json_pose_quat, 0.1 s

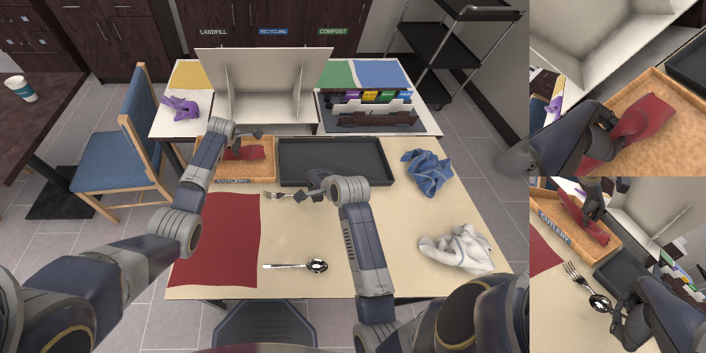R 467 -151 64, 0 0 -100, 98 18 0, 0, tips 18 38 107, 19 51 108, 7 45 64, -10 42 57, -22 41 52. L 663 106 32, -8 0 -100, -100 -1 8, 3, tips 16 -39 123, 21 -57 125, 4 -55 124, -13 -53 122, -27 -55 110. Base. Head 0 56. Camera 105 0 707, 56 0 -83, 0 -100 0
{"right": {"position": [0.467, -0.151, 0.064], "rotation": [0.002, 0.640, 0.769, -0.001], "gripper": 0.000, "thumb": [0.018, 0.038, 0.107], "index": [0.019, 0.051, 0.108], "middle": [0.007, 0.045, 0.064], "ring": [-0.010, 0.042, 0.057], "little": [-0.022, 0.041, 0.052]}, "left": {"position": [0.663, 0.106, 0.032], "rotation": [0.028, 0.708, -0.705, -0.030], "gripper": 0.003, "thumb": [0.016, -0.039, 0.123], "index": [0.021, -0.057, 0.125], "middle": [0.004, -0.055, 0.124], "ring": [-0.013, -0.053, 0.122], "little": [-0.027, -0.055, 0.110]}, "base": [0.000, 0.000, 0.000], "head": [0.000, 0.979]}

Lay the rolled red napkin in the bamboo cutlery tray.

{"right": {"thumb": [0.019, 0.043, 0.104], "index": [0.020, 0.049, 0.107], "ring": [-0.011, 0.043, 0.057]}, "left": {"position": [0.672, 0.107, 0.030], "rotation": [0.016, 0.709, -0.705, -0.018], "gripper": 0.000, "thumb": [0.016, -0.051, 0.118], "index": [0.021, -0.049, 0.122], "middle": [0.004, -0.053, 0.123], "ring": [-0.012, -0.052, 0.122], "little": [-0.027, -0.054, 0.110]}}
